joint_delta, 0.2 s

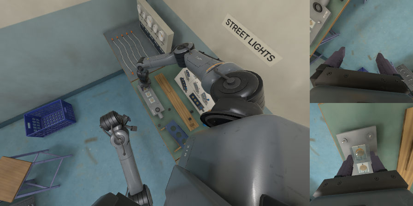R joints 46 50 -77 63 -58 -14 -48, 454 -435 858, 0 0 -100, -59 -81 0, 51. L joints 14 -7 -45 99 12 -115 34, 388 -53 1056, 0 0 -100, 0 100 0, 94. Torso joints 618. Base. Camera 183 -49 1725, 15 -31 -94, -91 -42 0

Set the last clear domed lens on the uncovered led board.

R499499499497504500498494 B500500500
